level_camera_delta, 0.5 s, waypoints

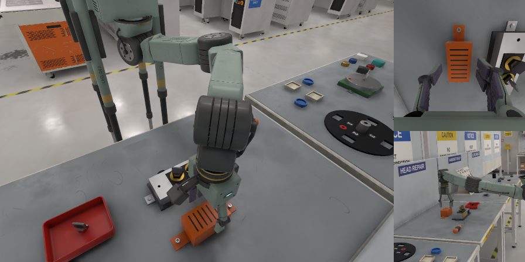R 39 421 213, 0 100 1, -55 -1 83, 74. Base. Camera 499, 3 67 74, 100 -4 0

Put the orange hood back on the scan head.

R500541500500500500500 B500500500
